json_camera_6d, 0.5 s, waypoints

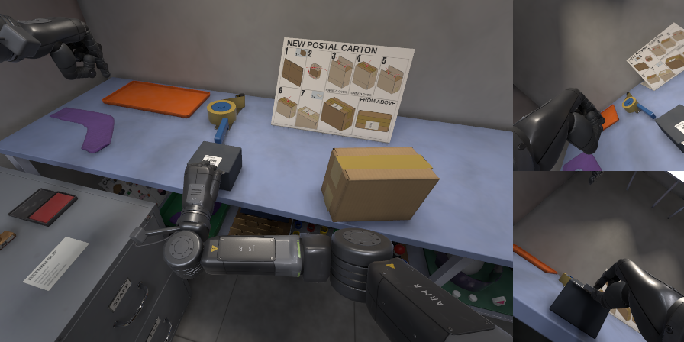R -130 4 615, 4 -24 97, 4 -97 -24, 0, tips 16 44 124, 18 54 125, 7 44 69, -10 40 61, -21 39 55. L -297 -191 478, 15 32 94, -29 92 -26, 0, tips 21 -44 80, 17 -48 125, 6 -44 74, -10 -40 66, -22 -39 60. Base. Head -6 36. Camera 1307, 1 -73 -68
{"right": {"position": [-0.130, 0.004, 0.615], "rotation": [-0.999, -0.046, 0.030, 0.037, -0.970, -0.239], "gripper": 0.000, "thumb": [0.016, 0.044, 0.124], "index": [0.018, 0.054, 0.125], "middle": [0.007, 0.044, 0.069], "ring": [-0.010, 0.040, 0.061], "little": [-0.021, 0.039, 0.055]}, "left": {"position": [-0.297, -0.191, 0.478], "rotation": [0.946, 0.231, -0.228, -0.288, 0.921, -0.264], "gripper": 0.000, "thumb": [0.021, -0.044, 0.080], "index": [0.017, -0.048, 0.125], "middle": [0.006, -0.044, 0.074], "ring": [-0.010, -0.040, 0.066], "little": [-0.022, -0.039, 0.060]}, "base": [0.000, 0.000, 0.000], "head": [-0.103, 0.628]}

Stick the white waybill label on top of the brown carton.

{"right": {"position": [-0.132, -0.002, 0.609], "rotation": [-0.999, -0.044, 0.029, 0.035, -0.970, -0.239], "gripper": 0.000, "thumb": [0.016, 0.057, 0.119], "index": [0.019, 0.040, 0.120], "middle": [0.007, 0.044, 0.064], "ring": [-0.010, 0.040, 0.058], "little": [-0.021, 0.040, 0.052]}, "left": {"position": [-0.297, -0.191, 0.478], "rotation": [0.946, 0.232, -0.227, -0.289, 0.920, -0.264], "gripper": 0.000, "thumb": [0.021, -0.044, 0.080], "index": [0.017, -0.048, 0.125], "middle": [0.006, -0.044, 0.074], "ring": [-0.010, -0.040, 0.067], "little": [-0.022, -0.039, 0.060]}, "base": [0.000, 0.000, 0.000], "head": [-0.102, 0.628]}
